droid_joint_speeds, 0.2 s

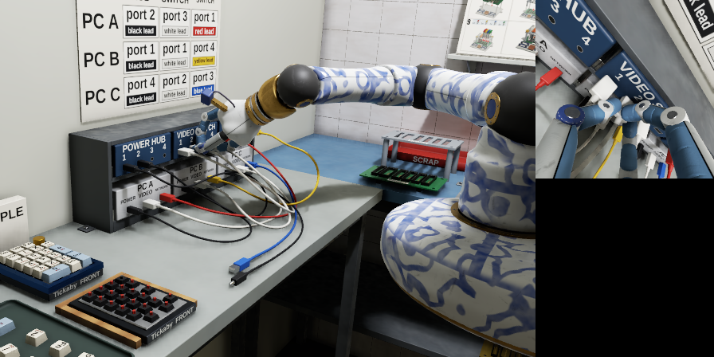R joints 55 92 90 126 -145 74 146, 627 45 126, 83 3 -56, 23 -93 29, 7, tips 0 -13 146, 3 3 139, -11 14 147. Torso joints 511. Base. Camera -35 862 383, 50 -82 -29, -84 -54 6

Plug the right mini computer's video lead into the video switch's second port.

[0.00, 0.00, 0.00, 0.00, 0.00, 0.00, 0.00, 0.97, 0.000, 0.000, 0.000, 0.000, 0.000, 0.000, 0.000, 0.000, 0.000, 0.000, 0.000, 0.000, 0.00]
